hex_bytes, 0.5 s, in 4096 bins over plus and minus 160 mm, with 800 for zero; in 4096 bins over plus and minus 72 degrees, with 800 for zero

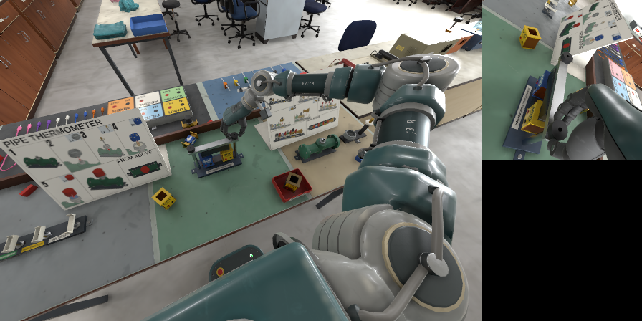R -25 481 428, 1 100 0, -99 1 -14, 27, tips 15 26 124, 23 68 126, 6 67 126, -10 43 56, -22 41 51. Base. Head -24 57. Camera 650, 0 84 54, 100 0 0

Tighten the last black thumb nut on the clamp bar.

8028037FE7F87F71A3A117FF7DB7FD80183780180B84A7EF8037C58557FB7E6840800800800800800
